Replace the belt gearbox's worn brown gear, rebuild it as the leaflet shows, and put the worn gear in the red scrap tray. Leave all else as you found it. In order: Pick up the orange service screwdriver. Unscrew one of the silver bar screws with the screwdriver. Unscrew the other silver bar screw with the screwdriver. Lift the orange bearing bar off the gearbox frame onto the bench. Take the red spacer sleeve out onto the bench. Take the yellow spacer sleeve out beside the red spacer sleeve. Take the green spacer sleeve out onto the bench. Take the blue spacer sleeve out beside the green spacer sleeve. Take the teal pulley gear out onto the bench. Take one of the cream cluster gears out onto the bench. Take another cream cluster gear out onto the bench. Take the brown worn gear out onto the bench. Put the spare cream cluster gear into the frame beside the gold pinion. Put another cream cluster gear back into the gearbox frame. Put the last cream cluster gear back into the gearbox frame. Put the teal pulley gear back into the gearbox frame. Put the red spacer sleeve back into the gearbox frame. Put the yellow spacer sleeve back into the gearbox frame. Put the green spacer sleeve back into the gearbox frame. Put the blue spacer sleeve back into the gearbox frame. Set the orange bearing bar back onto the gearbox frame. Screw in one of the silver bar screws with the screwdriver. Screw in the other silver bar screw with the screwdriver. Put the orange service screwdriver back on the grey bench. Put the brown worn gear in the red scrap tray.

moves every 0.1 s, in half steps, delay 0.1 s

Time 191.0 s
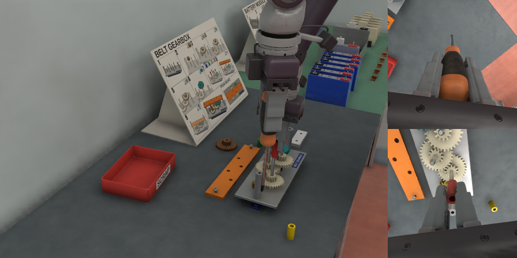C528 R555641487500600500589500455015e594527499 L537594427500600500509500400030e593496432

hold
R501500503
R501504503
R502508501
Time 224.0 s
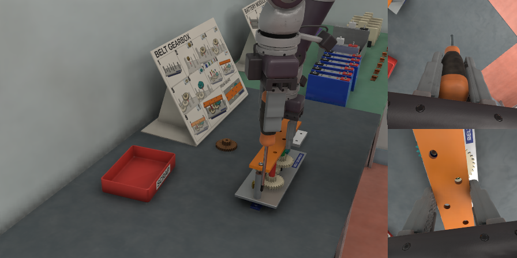C528 R558646500500600500589500455048e594529507 L536594427500600500509500400030e593496432

hold
hold
R502500501
R502504501
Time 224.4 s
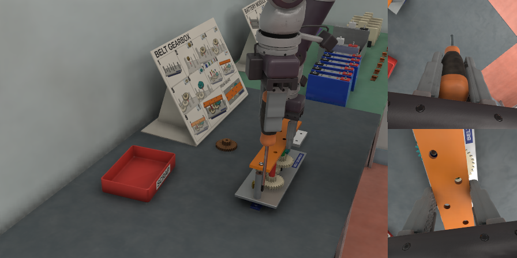C528 R559646500500600500589500455048e594529507 L537594427500600500509500400030e593496432

R502506501
R503508502
R504508501
R503508499
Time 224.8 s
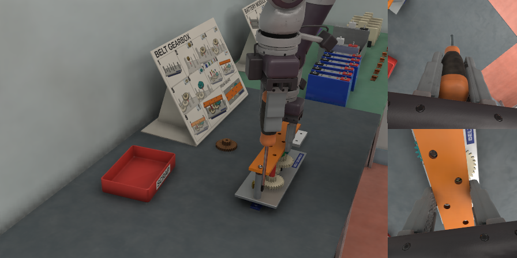C528 R558649501500600500589500455048e593530507 L537594427500600500509500400030e593496432

R504508501
R504508501
R504506501
R502496501
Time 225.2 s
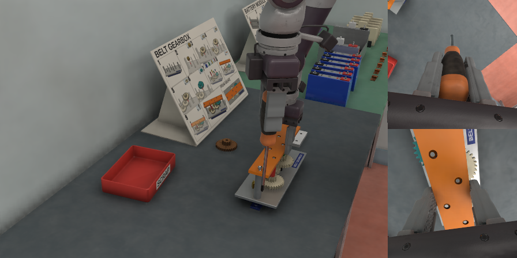C528 R558650500500600500589500455048e592532507 L537594427500600500509500400030e593496432

R504496501
hold
hold
hold
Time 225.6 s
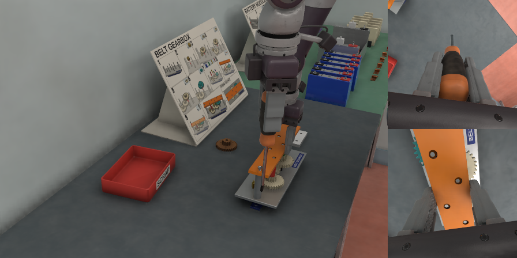C528 R558650500500600500589500455048e592532507 L536594427500600500509500400030e593496432

hold
R504498501500500500515
R504498501500500500514
R502496501
R502474501
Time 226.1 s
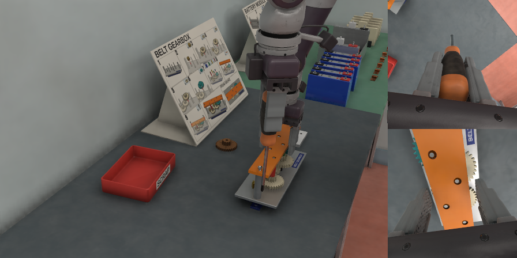C528 R559650500500600500589500455062e592532507 L537594427500600500509500400030e593496432

R505446503
R519440525
R536446551 L505496503500498500500
R549458570500500500500 L505496525500470500500
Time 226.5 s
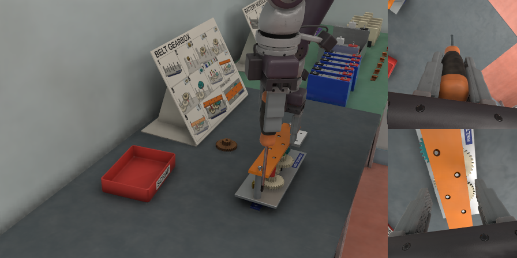C528 R560641503500600500589500455062e596524509 L537594427500600500509500400030e593496432

R556470581 L504496551499436502500
R556476584 L507496568499416502500
R558478585 L507498575500406500500
R556478584 L506498577502402501500
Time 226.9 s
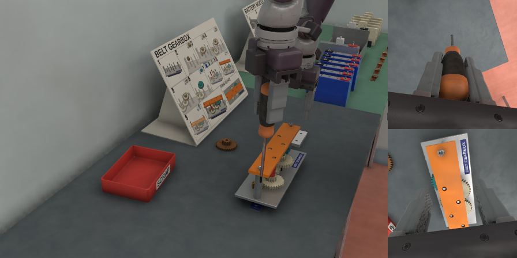C528 R571634519499600499589500455062e604515519 L537594436500600499549499413030e593496435

R558478583 L506496577502400501500
R560478582 L507500575502400501500
R559478584 L506508574502402501500
R556478584 L506518569502402501500
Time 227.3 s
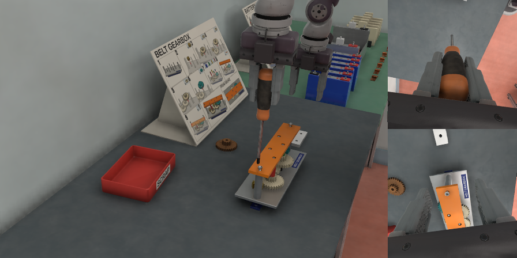C528 R583629537499600499589500455062e613509530 L538594453500600499596499472030e592496440

R556476584 L506528567502400501500
R558476583 L506534559502406501500
R560478582504500498500 L504536551502414501500
R557478577 L504524529502444501500
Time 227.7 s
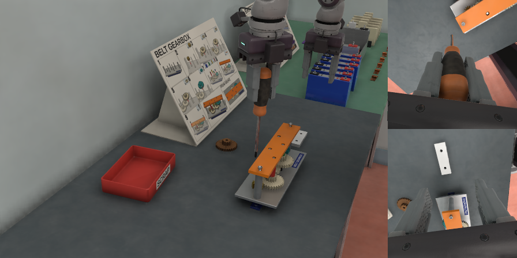C528 R595624555499600498589500455062e623505539 L539601468500600499590500545030e588499446

R551480571 L503508509
R535486545
R515494517
hold
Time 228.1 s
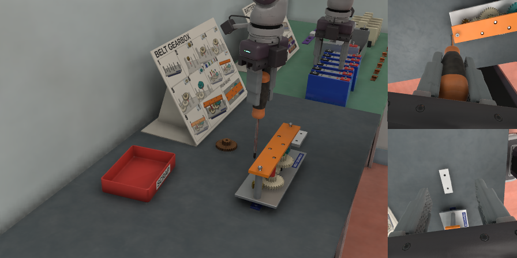C528 R604620570499600499589501455062e630503545 L539604473500600500576500565030e586501449

hold
hold
hold
R504498498
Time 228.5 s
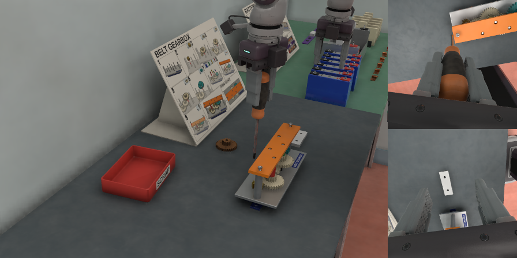C528 R605620570500600500589500455062e630503545 L539604472500600500576500565030e586501449

R502498497
hold
hold
L518508505500484500500
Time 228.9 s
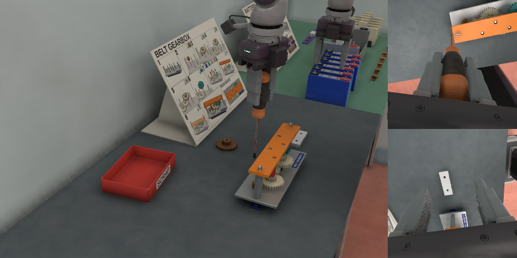C528 R605620570500600500589500455062e630503545 L539604472500600500576500565030e586501449

L532520510500472500500
L524522507500480500500
L511518502
L503512499
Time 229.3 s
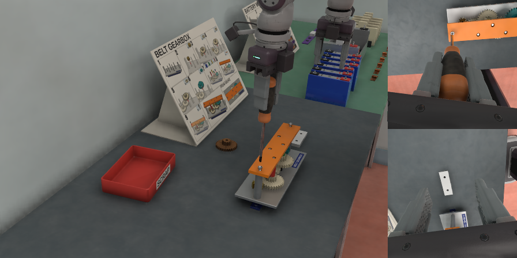C528 R605620570500600500589500455062e630503545 L543608474500600500567500575030e586501450

L501508498
L501510498
L502512497500508500500
L502506497502548501500
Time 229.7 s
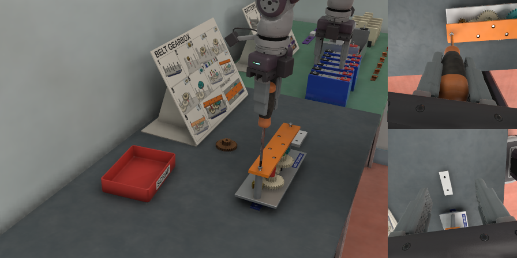C528 R605620570500600500589500455062e630503545 L543611474500600500566500575030e585503451

L504504498500592500500
L502504497500612500500
L502504497500616500500
L502504497500616500500
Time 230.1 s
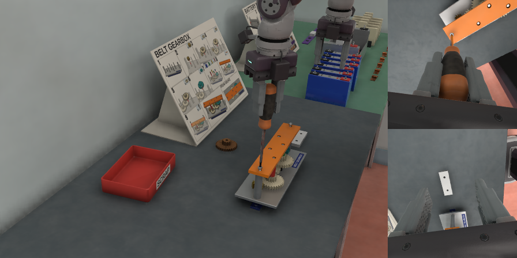C528 R605620570500600500589500455062e630503545 L544611474500600500597500525030e584503451

L502504497500616500500
L501504496500616500500
L501504496500614500500
L499504497500614500500
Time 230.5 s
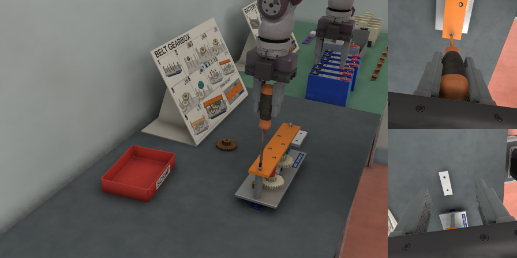C528 R605620570500600500589500455062e630503545 L544611474500600500581500441030e585503451

L499504497500614500500
L499504497500616500500
L501504498502616501500
L501504498502616501500
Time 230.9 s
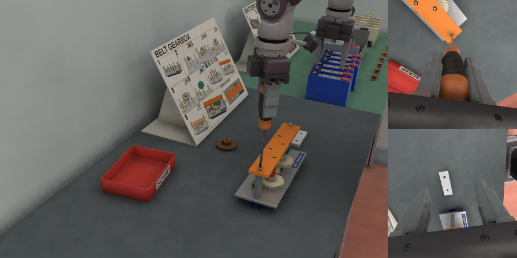C528 R605620570500600500589500455062e630503545 L544611473500600500506500400030e584503451

L501504498500616500500
L500504500500614500500
L500504500500614500500
L501504498500616500500
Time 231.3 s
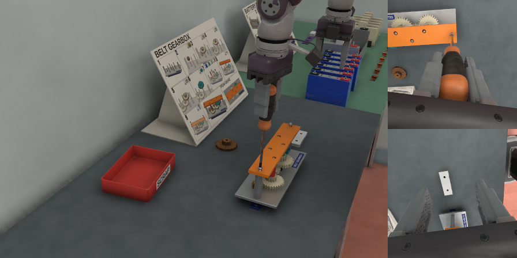C528 R605620570500600500589500455062e630503545 L543611473500600500426500433030e584503451

L501504498502616501500
L501504498500614500500
L500504500500614500500
L500504500500616500500
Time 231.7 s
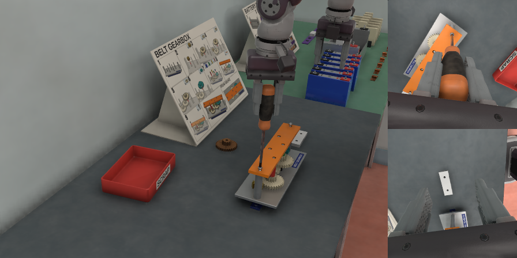C528 R605620570500600500589500455062e630503545 L543611474500600500401500514030e584502451

L500504500500616500500
L503504499500616500500
L503504499502616501500
L503504499502616501500
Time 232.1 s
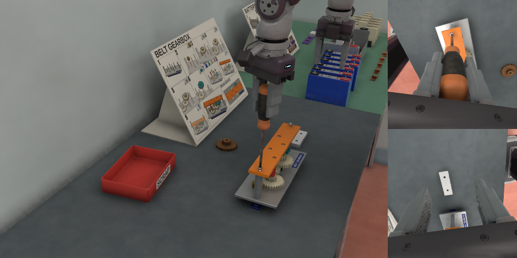C528 R605620570500600500589500455062e630503545 L543611474500600500448500586030e584503451

L501504498501606498500
L501504498501566498500
hold
L503504499500504500500
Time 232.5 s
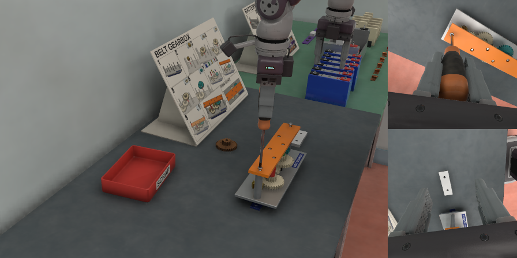C528 R605620570500600500589500455062e630503545 L543611474500600500518500598030e584503451

hold
L501502498
L501496498
L501488498502492501500
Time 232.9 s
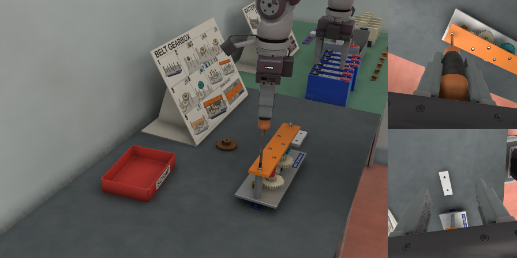C528 R605620570500600500589500455062e630503545 L543611474500600500520500598030e584503451

L502486497502450501500
L502494497500408500500
L502498497498392499500
L501498498498390499500
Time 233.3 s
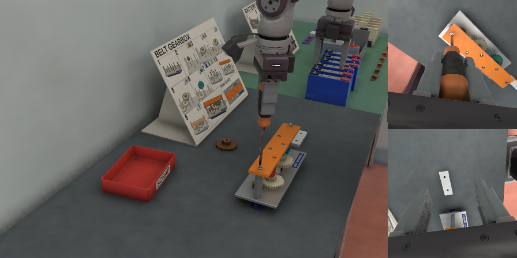C528 R605620570500600500589500455062e630503545 L543610474500600500482499598030e585502450

L501498498500390500500
L501498498500390500500
L502498497500390500500
L502498497500388500500
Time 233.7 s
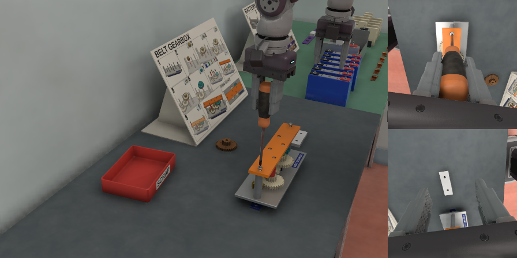C528 R605620570500600500589500455062e630503545 L543610474500600500414500551030e585502451

L504498498500388500500
L504498498500388500500
L503498499500390500500
L503498499500390500500
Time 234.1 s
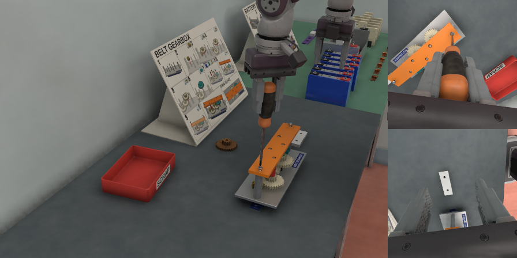C528 R605620570500600500589500455062e630503545 L543610473500600500405500468030e585501450

L504498498500388500500
L504498498500388500500
L501498498500388500500
Re499500502 L501498498500390500500e504506498
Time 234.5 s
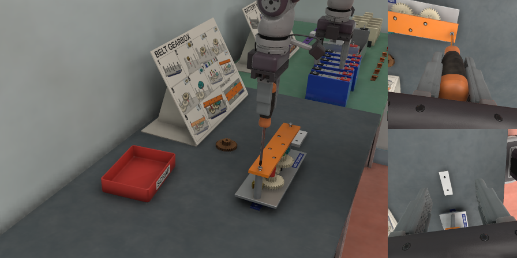C528 R605620570500600500589500455062e630503545 L543610474500600500464500407030e585501450

L503498499500388500500
L503498499500388500500
L503498499502388501500
L503498499502388501500
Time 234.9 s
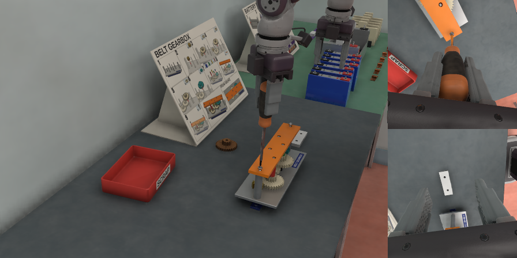C528 R605620570500600500589500455062e630502545 L543610474500600500547499412030e585502450

L503498499500388500500
L501500498500396500500
L500500500499436502500
hold
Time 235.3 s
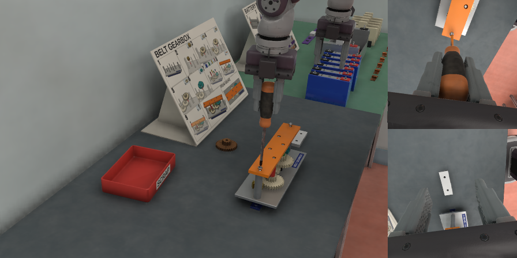C528 R605620570500600500589500455062e630503545 L543610474500600500597500476030e585502450

hold
L504498498500500500500
hold
hold
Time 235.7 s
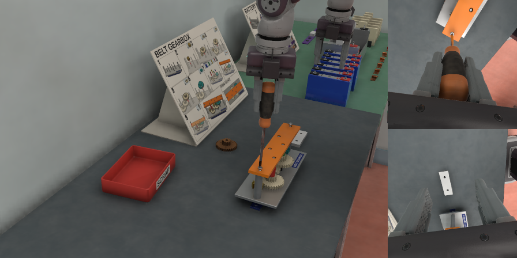C528 R605620570500600500589500455062e630503545 L544610474500600500599500486030e585502451

L501500498
L502502497503498499500
L502506497
L501508498500508500500
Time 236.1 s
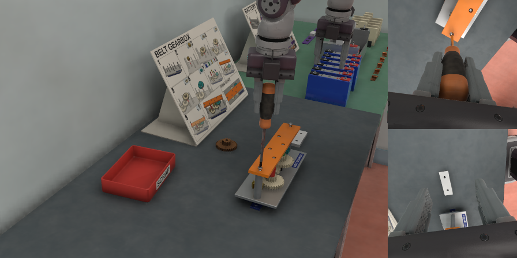C528 R605620570500600500589500455062e630503545 L544611474500600501599500487030e585502450

L501504498500550500500
L502502497500592500500
L502502497500610500500
L502504497500614500500
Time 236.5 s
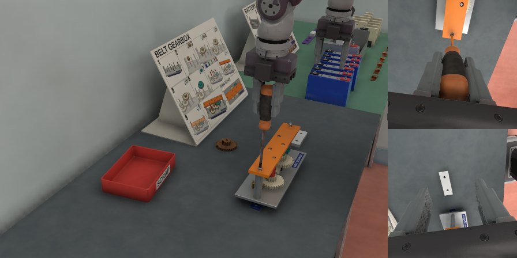C528 R605620570500600500589500455062e630503545 L544611474500600501582500443030e584503451

L501504498500614500500
L501504498500614500500
L501504498500614500500
L501504498502614501500
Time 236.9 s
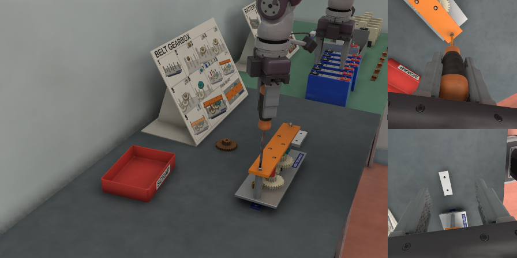C528 R605620570500600500589500455062e630503545 L543611474500600500508500400030e584503451

L501504498502614501500
L501504498500614500500
L501504498500614500500
L501504498500614500500
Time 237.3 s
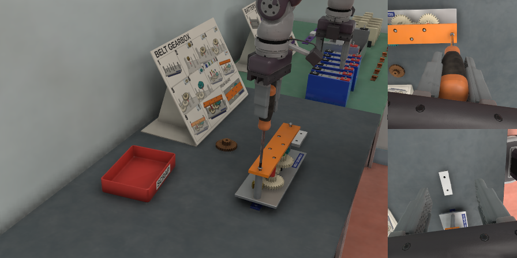C528 R605620570500600500589500455062e630503545 L543611473500600500429500430030e584503451

L501504498500614500500
L501504498500616500500
L501504498502614501500
L503504499502614501500
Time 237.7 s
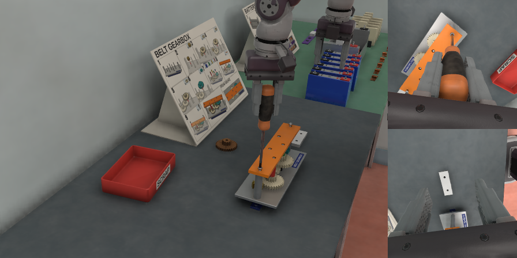C528 R605620570500600500589500455062e630503545 L543611474501600500400501509030e584503451

L503504499502616501500
L503504499500614500500
L503504499500614500500
L503504499502614501500
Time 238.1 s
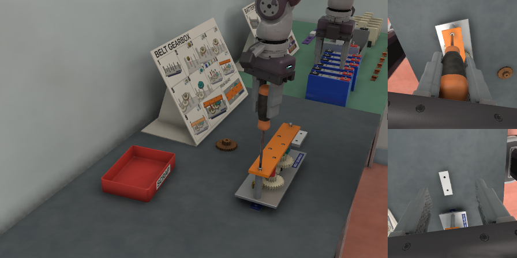C528 R605620570500600500589500455062e630503545 L543612474500600500443500582030e584503451

L503504499502614501500
L503502499502606501500
L503496499500566500500
L501488498500516500500
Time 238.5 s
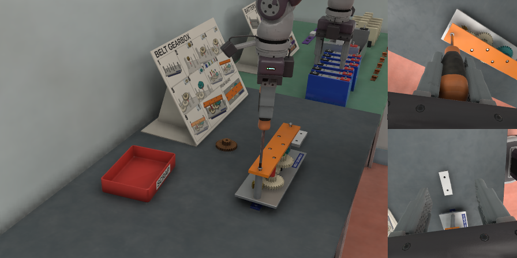C528 R605620570500600500589500455062e630503545 L543612474500600500519500598030e584503451

L501488498500456500500
L501494498500410500500
L501498498500392500500
L501498498500388500500
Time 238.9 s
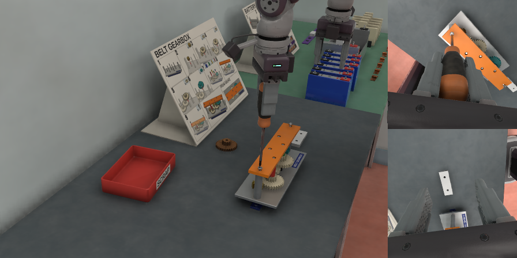C528 R605620570500600500589500455062e630503545 L543610474500600500477500597030e585502451

L502498497500390500500
L502498497500390500500
L502498497498388499500
L502498497498388499500
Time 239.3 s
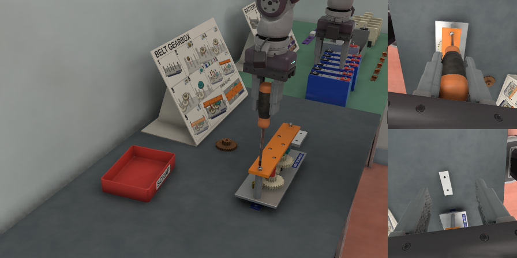C528 R605620570500600500589500455062e630503545 L543610474500600500411500546030e585502450

L501498498500388500500
L504498498500388500500
L504498498500388500500
L504498498500388500500
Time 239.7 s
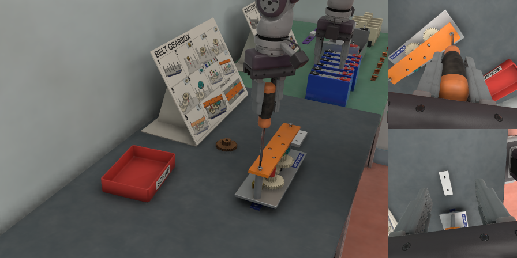C528 R605620570500600500589500455062e630503545 L543610473500600500408500462030e585502450

L504498498500388500500
L503498499500388500500
L503498499500388500500
L503498499500390500500
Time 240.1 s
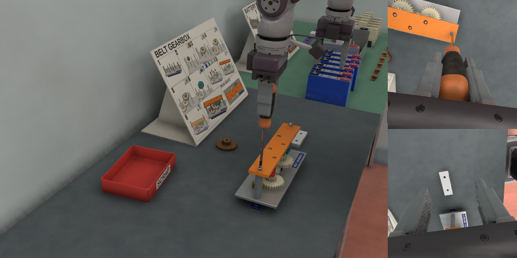C528 R605620570500600500589500455062e630503545 L543610473500600500469500405030e585502450

L503498499500390500500
L503498499500388500500
L503498499500388500500
L503498499500388500500
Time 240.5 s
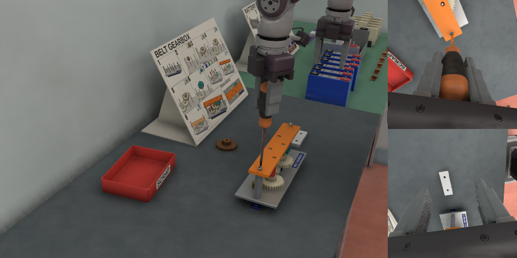C528 R605620570500600500589500455062e630503545 L543610474501600500553500415030e585502451

L501500498500390500500
L501500498500396500500
L503500499501436503500
L503498499501480503500
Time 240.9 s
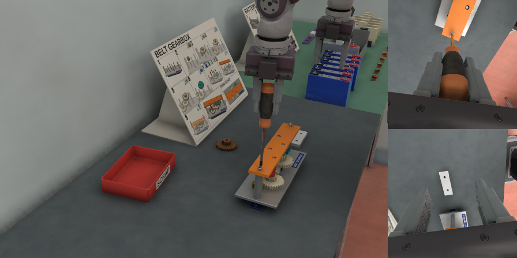C528 R605620570500600500589500455062e630503545 L543610474501600500597499477030e584502451

hold
hold
L501500498498500499500
L502502497
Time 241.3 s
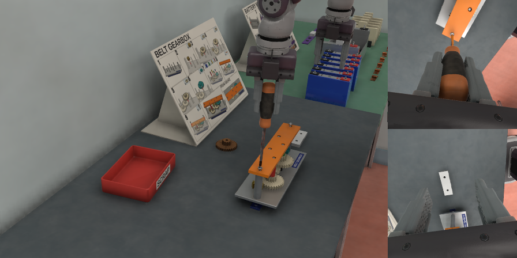C528 R605620570500600500589500455062e630503545 L544610474500600500598500481030e585502451

L502506497
L501508498500508500500
L502506497500548500500
L502504497500590500500
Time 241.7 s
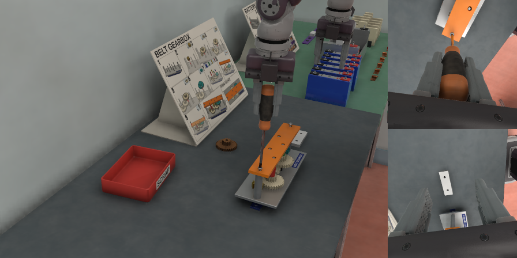C528 R605620570500600500589500455062e630502545 L543612474500600500596500473030e584502451

L502504497500608500500
L499504497500612500500
L499504497498612499500
Re499500502 L501504498500612500500e501508498
